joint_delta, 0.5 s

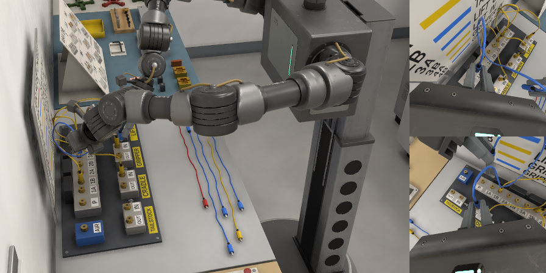R joints 103 8 -111 96 -41 -19 -49, 616 58 219, 50 42 -75, 68 -73 5, 12. L joints 97 22 -109 65 -36 21 -97, 737 106 220, 32 -57 -75, -89 -46 -3, 12. Torso joints 756. Base. Camera 686 1341 1135, -19 -78 -59, -97 23 1

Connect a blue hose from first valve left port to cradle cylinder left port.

R374483442441671385416488 L366468518386627508461488 T499
